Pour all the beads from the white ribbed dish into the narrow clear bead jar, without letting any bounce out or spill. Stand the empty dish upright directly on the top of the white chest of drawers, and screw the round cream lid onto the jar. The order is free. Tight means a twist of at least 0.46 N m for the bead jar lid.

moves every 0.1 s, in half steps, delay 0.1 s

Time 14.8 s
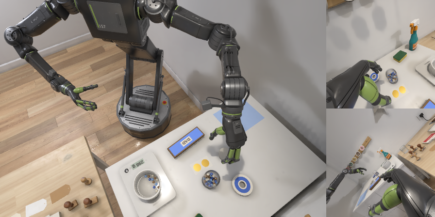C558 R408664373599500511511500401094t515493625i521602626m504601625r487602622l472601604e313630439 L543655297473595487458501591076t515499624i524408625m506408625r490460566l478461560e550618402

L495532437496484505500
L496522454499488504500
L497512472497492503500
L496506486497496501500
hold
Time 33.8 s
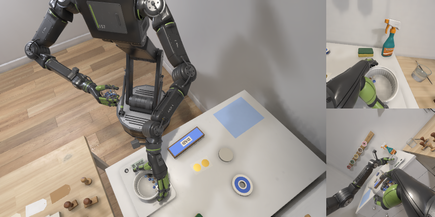C558 R434664375600499509509500400036t517527623i521595627m504561624r488576621l471592608e324649437 L476684276451571450428500570096t515526614i521380615m504379616r488378612l471382592e515647387

Rt498515496m500496499r500499500l503498501 Lt500498502i500504503m500505503r500505504l500505504
Lt500495503
Li500505503m500504503r500505504l500505504
Rt497514497l504500500 Li500505503m500504503r500506504l500504504
Rr500501500l505500500 Li500504503m500504503r500506503l500506505
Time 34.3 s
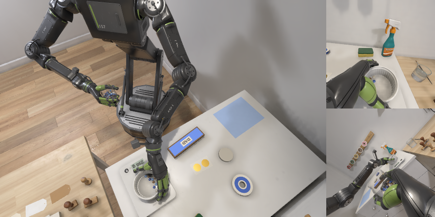C558 R434664375600499509509500400036t518527623i521594627m504561625r488575621l470593608e324649437 L476684276451571450428500570096t515522617i521384618m504384619r488384616l472388596e515647387

Rl505500500 Lt500499501i500503503m500504503r500507503
Rt497515497l504501500 Lt500498502i500505503m500505503r500506503l500505503
Lt500497502i500501500m500505503l501506504
Ri500498500m500497499r500499500l503501500 Lt500497502i500500499m500505502r500504501
Rm500496499l502492503 Lt500494503m500505501r500505501l500502501
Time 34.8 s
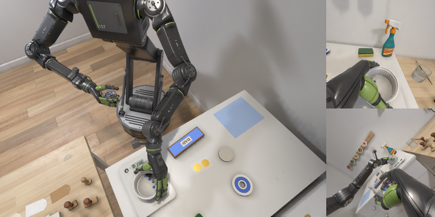C558 R434664375600499509509500400036t515527623i521594627m504562625r488576621l473596606e324649437 L477684276451571450428500570096t515519620i521388621m504391624r488393621l472397603e515647386

Rt500514497l501502499 Lm500505501r500506500
Rl502499500 Lm500499500r499503500l500498499
Rt497515496r500501500l503500500 Lt501485504i500507503m500504501r500498500
Lt501468505i499515505m500509501
Lt501457502i499521505m500515501r500501501
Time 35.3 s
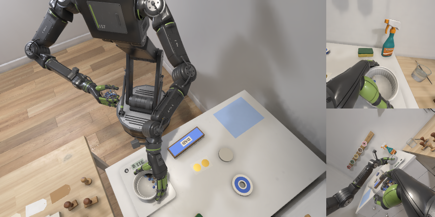C558 R434664375600499509509500400036t517527623i521594627m504562625r488576621l472597606e324649437 L476684276451571450428500570096t515513622i521388621m504392625r488394621l472396603e515647387

Rt497513497m500495499r500499500l503499500 Lt500461502m500516501r500509502
Li500522506m500518502r500511502l500501500
Li500523506
Rr500501500
hold
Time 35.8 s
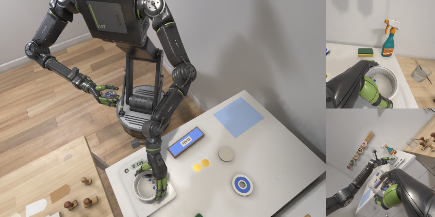C558 R434664375600499509509500400036t516527623i521594627m504562625r488575621l473598606e324649437 L476684276451571449428500570096t516508623i521388620m504390624r487394621l472398603e515647387

hold
Lt498464501r501511502
Rm500495498r500499500l502498501
L498492506498502499500
L494484511498506499500t497465501m501520502
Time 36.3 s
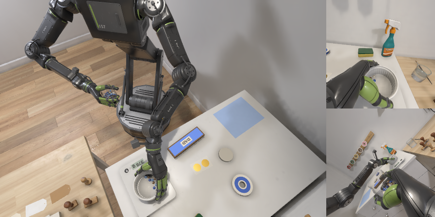C558 R434664375600499509509500400036t516527623i521594627m504562625r488576621l472598606e324649437 L476684276451571449428501570096t516509623i521387620m504390624r488393621l472397603e516648387

L487472519496510501500
L484460530492512499500
L478446541489516496500
L474434546489520496500t496466501
L471432549487522496500
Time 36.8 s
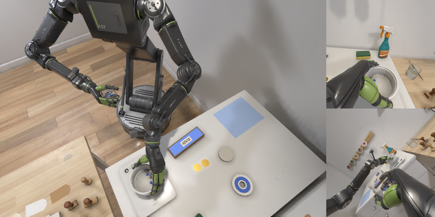C558 R434664375600499509509500400036t516528623i521594627m504562625r488575621l472598606e324649437 L472675283447569451437507577096t515508623i521387620m504390624r487393621l472397603e524646391

L468430551487524496500e542476514
L468428553487526496500e540472513
L468428553485526495500e536472512
L468434553485526495500r502513503
L468440553485528495500
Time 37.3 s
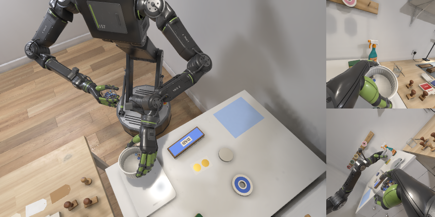C558 R434664375600499509509500400036t516528623i521594627m504562625r488575621l472598606e324649437 L463657297439565455457521588096t514508623i521387620m504390624r487393621l472397603e535640395

L468446553481530494500
L468458553479534493500t498467501i500525506r501510502
L468470553479538493500
L468478553478540491500
L468482553476540490500
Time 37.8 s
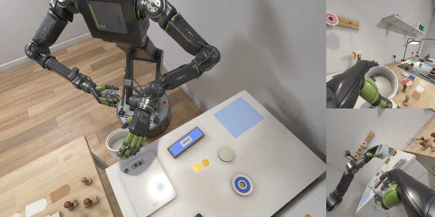C558 R434664375600499509509500400036t516528623i521594627m504562625r488575621l472598606e324649437 L454646311431562464488539591096t514508623i521387620m504390624r488393621l472397603e543634400

L467486554475542492500
L467486554475544492500
L466486552475542492500
L466484552473542491500
L465486554474544489500t499468501i499525506m500521502
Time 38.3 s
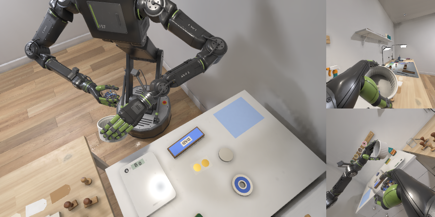C558 R434664375600499509509500400036t516528623i521594627m504562625r488575621l472598606e324649437 L445643326424562478526559577096t514508623i521387620m504390624r488393621l472397603e547623399

L470486553476542490500
L470486551476542490500
L468486553476542490500
L466486552476544490500t498469501r501513503e480468477
L466486552476544490500e479476474
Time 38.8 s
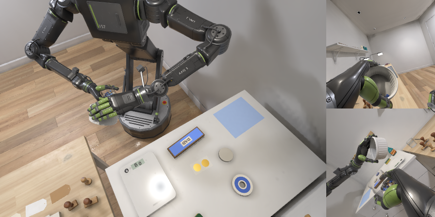C558 R434664375600499509509500400036t516528623i521594627m504562625r488575621l472598606e324649437 L436639340424565494556570544096t514508623i520387620m504390624r488393621l472397603e544607393

L466488552476542490500e475470475
L466486552474542489500
L466486552474542489500
L466484552476542490500
L466484552478542491500
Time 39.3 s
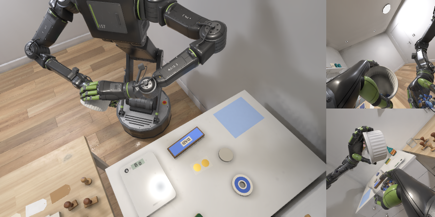C558 R434664375600499509509500400036t516528623i521594627m504562625r488575621l472598606e325649437 L427637354431572507572569501096t515508623i520387620m504390625r488393621l472397603e536599386

L467484550477540492500
L467486548477538492500
L472488539481532494500
L479490531485526495500t496469501i501526506m501521502
L486492523491518497500
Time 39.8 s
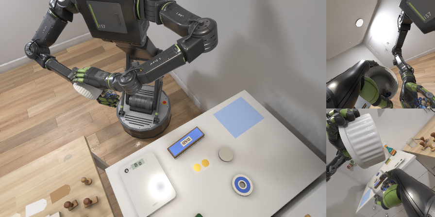C558 R434664375600499509509500400036t516528623i521594627m504562625r488575621l472598606e325649437 L418635366441579514571560463096t515508623i520387620m504390625r488394622l472397603e526593380

L492492516494510498500
L497494509
Rt496513497r500501500l503498501
hold
hold
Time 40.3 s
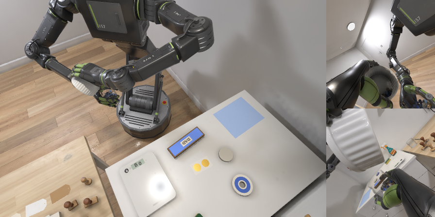C558 R434664375600499509509500400036t515527623i521594627m504562625r488576621l473598606e324649437 L417634369443581515569557456096t515509623i521388620m504390625r488393621l472397603e524592379

hold
hold
Rt498513497m501494498r500499500l502498501
L501498503
hold
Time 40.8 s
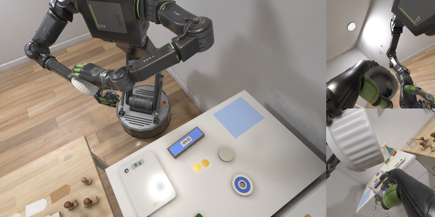C558 R434664375600499509509500400036t515527623i521594627m505562625r488575621l472599605e324649437 L417634369443580515569557456096t515509623i521388620m504390625r488393621l472397603e524592379

L501496503
hold
Rt499513497r500501500 L499496502497500501500
L501498503496500505500
L503500503493500508500
L506502502489500515500
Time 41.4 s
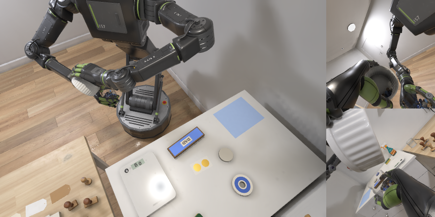C558 R434664375600499509509500400036t515527623i521594627m505562625r488576621l473599605e324649437 L417634369440579513567558454096t515509623i521388620m504390625r488393621l472397603e526593380

L508506503484500524500
Rr500499500l502497501 L511510506482500530500
L514512509479502531500
L513510511479502533500
Rl501496502 L512508515479502533500
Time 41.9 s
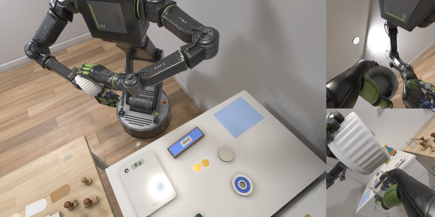C558 R434664375600499509509500400036t515528623i521594627m505562625r488575621l473596606e324649437 L420637369422562500551564443096t515509623i521388620m505390625r488393622l472397603e533607384

Rr500501500l501489504 L512506515480500529500t495468501r501513503
Rl501499501 L511504512481500525500
L509500511484500524500
Rt498514497r500499500l503494502 L510500509487500521500
Rl502500500 L508498509487502519500
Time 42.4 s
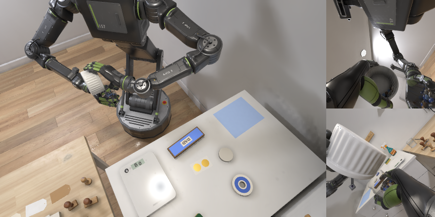C558 R434664375600499509509500400036t516527623i521594627m505562625r488576621l472596607e324649437 L423638371409541491536564432096t515509623i521388620m505390625r488393622l472397603e538617389

L508498509487502519500
Rr500501500l503498500 L508500509487500519500e503512505
L508500509488500517500e503512505
Rl502500500 L505500510488500517500
Rr500499500l501491503 L506502508488500517500
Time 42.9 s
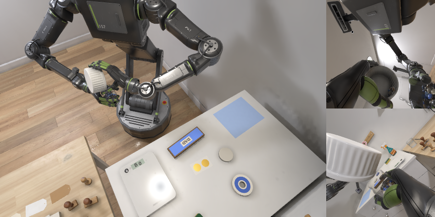C558 R434664375600499509509500400036t515528623i521594627m505563625r488576621l473596606e324649437 L425638373404524488525561425096t515509623i521388620m505390625r488393622l472397603e539621391

L506502508488500517500
Rl501501500 L506500508489500515500
Ri500498501r500501500l502496501 L504500508490500511500
L504500508492500510500
Rm500495499l504497501 L503500505492500510500
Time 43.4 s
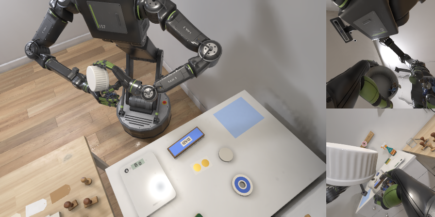C558 R434664375600499509509500400037t518526624i521595627m505561625r488576621l471592608e324649437 L426639374402511486518556419096t515509623i521388620m505390625r488393622l472397603e540625392

Rt499520494i499492501m500495498r500498500l501497501 L503500505492500510500
L503500505492500510500
Rl501500500 L502500507494502511500
Rr500501500l502496501 L502500507495500509500
L503500505493500508500
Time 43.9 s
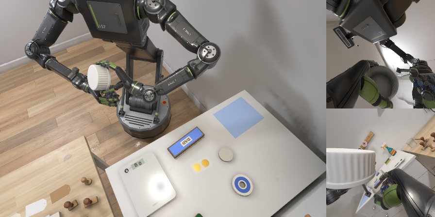C558 R434664375600499509509500400033t518528623i520591628m505561624r488574621l471592608e324649437 L427639375401501486513553416096t515509623i521388620m505390625r488393622l472397603e539628393

L503500505493500508500
L503500505493500508500
L501498504496500507500
L501498504
L499498504497500501500
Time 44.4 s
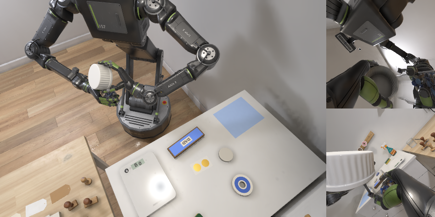C558 R434664375600499509509500400033t518528623i520591628m505561624r488575621l471589609e324649437 L428639375401494486509549414096t515509623i521388620m505390625r488393622l472397603e539630393

hold
hold
L497492501504500495500
L494486498508500488500i501526506m499521502r501512503
L489478494516500478500
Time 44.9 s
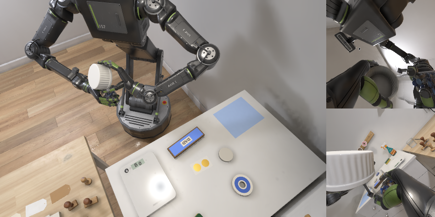C558 R434664375600499509509500400033t518528623i520591628m505561624r488575621l471589609e324649437 L428638375401498486512551415096t515509623i521388620m505390625r488393622l472397603e539629393

Rr500499500l500499500 L486472491521500469500
L483466488526500460500
L484462484528500454500
L499470477520500454500
Rt501517496i500494501r500501500l501498500 L522482471508504456500
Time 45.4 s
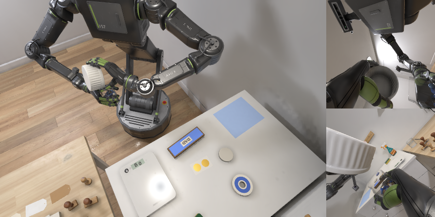C558 R434664375600499509509500400033t517528623i520592627m505561624r488574621l471589609e324649437 L425632370408537490532560427096t515509623i521388620m505390625r489393622l472397603e539615389

L552496463494508460500
L578508456480510464500e512450508
R499498504501500503500 L594518453471512465500e511458512
L600522451467514466500
R497500503501500504500r500499500l500499500 L605524450465516467500
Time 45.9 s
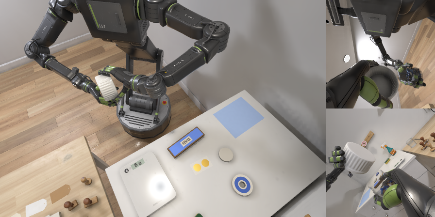C558 R434664375600500509509501400034t517527623i520592628m505561624r488575621l471587609e324649437 L446637358424564488541533415096t515509623i521388620m505390625r489393622l472397603e543603392

R497496503499500508500 L605524450465518467500
R495498503501500509500 L604526452465516467500
R495498503502500507500 L602524452465516467500
R497498503500500506500t502518495r500501500l500498500 L602524452465518467500
L602524454465518467500e503484505
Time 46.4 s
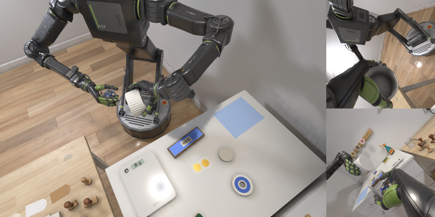C558 R434664375599507509509502400034t517528623i520592628m505561624r488575621l471586609e323648438 L475645344443578474531490405096t515508623i521388620m505390625r489393622l472397603e545600394

R497498503 L604524459467520466500t497467501i501527506r500512502
L605524463470524465500
Rr500499500l500499500 L605524469475530462500
L605522476480534460500
L606520480482538458500
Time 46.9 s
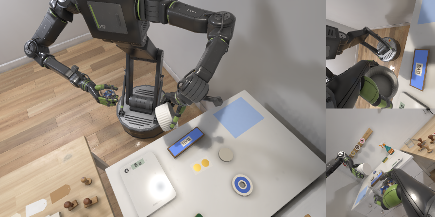C558 R433664375599507509509502400034t518528623i520592628m505561624r488575621l471584609e323648438 L505653333463585463499460408096t515508623i522388620m505390625r488393622l472397603e546598396

L604520484485540457500
Rr500501500l500499500 L604520486487542456500e503496503
L605520488487542456500e508494509
L605522488487542456500
L605524488487542456500
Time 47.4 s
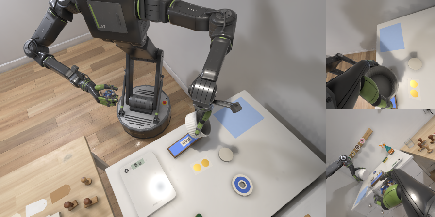C558 R433665375599507509509502400034t518528623i520592628m505561624r488575621l471583609e323648438 L536660328485590460450458424096t515508623i522388620m505390625r488393622l472397603e548597399

Rr500499500l500499500 L605522488487542456500
L605524488487542456500
L602526490487542456500
L601526489487540458500
Rt502517496r500501500l500499500 L597530488485538461500
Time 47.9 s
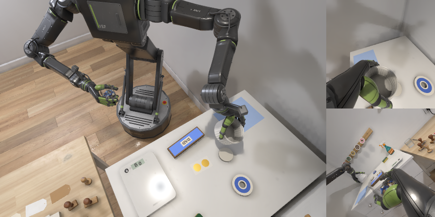C558 R433664376599507509509502400034t518528623i520592628m505561624r488574621l471583608e323648438 L566667323505586450413478455096t514508623i522388620m504390625r488393622l472397603e555602408

L591534486486534466500
L585538486486528472500
L577540483486526479500
Rt502518495r500499500 L568540485487522483500t499467501i500527506
L557540487488518485500
